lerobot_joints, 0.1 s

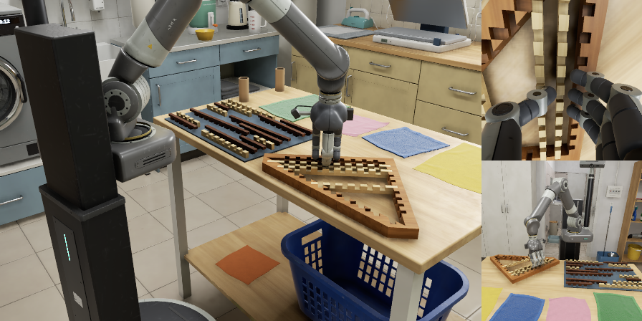R joints 48 31 6 103 -9 52 -96, 478 -356 52, 9 6 -99, 81 58 11, 17, tips 0 -21 175, 30 21 178, 0 20 178, -30 19 178. Torso joints 753. Base. Camera -572 -1050 612, 65 64 -42, 70 -72 -2
{"j1.pos": 48.4, "j2.pos": 30.8, "j3.pos": 6.0, "j4.pos": 103.4, "j5.pos": -9.1, "j6.pos": 52.1, "j7.pos": -96.0, "grip.pos": 11, "thumb_x.pos": 0.0, "thumb_y.pos": -20.5, "thumb_z.pos": 175.1, "index_x.pos": 30.3, "index_y.pos": 20.5, "index_z.pos": 178.3, "middle_x.pos": 0.0, "middle_y.pos": 19.6, "middle_z.pos": 178.2, "ring_x.pos": -30.3, "ring_y.pos": 19.5, "ring_z.pos": 177.7, "t1.pos": 753.2, "forward.pos": 0.0, "left.pos": 0.0, "turn_left.pos": 0.0}

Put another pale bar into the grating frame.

{"j1.pos": 48.2, "j2.pos": 30.1, "j3.pos": 6.0, "j4.pos": 103.5, "j5.pos": -9.2, "j6.pos": 52.6, "j7.pos": -95.9, "grip.pos": 12, "thumb_x.pos": 0.0, "thumb_y.pos": -22.1, "thumb_z.pos": 175.3, "index_x.pos": 30.3, "index_y.pos": 20.1, "index_z.pos": 178.2, "middle_x.pos": 0.0, "middle_y.pos": 19.1, "middle_z.pos": 178.1, "ring_x.pos": -30.3, "ring_y.pos": 19.4, "ring_z.pos": 177.7, "t1.pos": 753.3, "forward.pos": 0.1, "left.pos": 0.0, "turn_left.pos": 0.0}
